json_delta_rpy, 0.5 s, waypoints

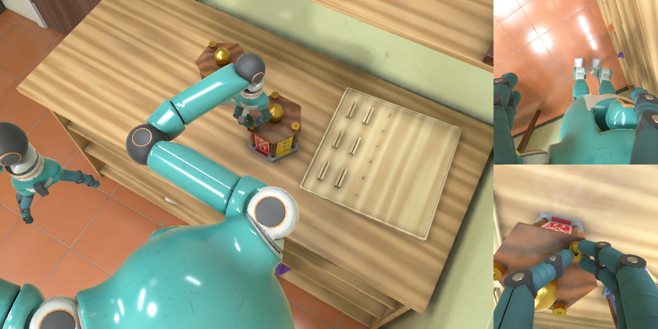R 394 -358 157, 0 0 -100, 71 71 0, 6, tips 0 -12 146, 12 11 147, -12 12 147. L 301 146 375, 0 0 -100, 0 -100 0, 126, tips 0 75 145, 12 -74 147, -12 -74 147. Base. Camera -225 -51 1257, 41 -19 -89, -47 -88 -3

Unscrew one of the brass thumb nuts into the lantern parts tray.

{"right": {"position": {"x": -1.1, "y": -0.7, "z": -1.0}, "rotation": {"roll": 0.1, "pitch": 0.3, "yaw": 67.8}, "grip": 0.04, "thumb": {"thumb_x": 0.0, "thumb_y": -1.2, "thumb_z": 0.8}, "index": {"index_x": 0.0, "index_y": 0.1, "index_z": 0.1}, "middle": {"middle_x": 0.0, "middle_y": -2.5, "middle_z": -0.7}}, "left": {"position": {"x": -0.1, "y": 0.1, "z": 0.6}}, "base": {"forward": -0.1, "left": 0.0, "turn_left": 0.0}}
